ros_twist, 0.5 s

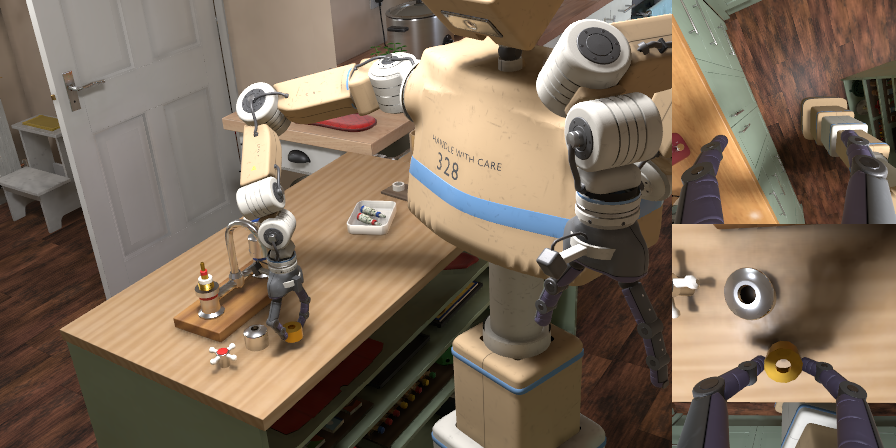R 273 -380 45, 0 0 -100, -96 -27 0, 35, tips 0 -27 145, 0 25 146. L 366 456 483, 2 0 -100, 0 -100 0, 126, tips 0 75 146, 0 -74 147. Base. Camera 968 905 1015, -49 -75 -45, -81 58 -10

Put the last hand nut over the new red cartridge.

right_twist: {linear: {x: 0.030, y: -0.070, z: 0.180}, angular: {x: 0.00, y: 0.00, z: 0.65}}
right_gripper: {position: 0.020}
right_thumb: {thumb_x: 0.000, thumb_y: 0.000, thumb_z: 0.000}
right_index: {index_x: 0.000, index_y: 0.000, index_z: 0.000}
left_twist: {linear: {x: -0.001, y: 0.001, z: 0.000}, angular: {x: 0.00, y: 0.00, z: 0.00}}
left_gripper: {position: 0.126}
left_thumb: {thumb_x: 0.000, thumb_y: 0.000, thumb_z: 0.000}
left_index: {index_x: 0.000, index_y: 0.000, index_z: 0.000}
cmd_vel: {linear: {x: 0.000, y: 0.000}, angular: {z: 0.000}}
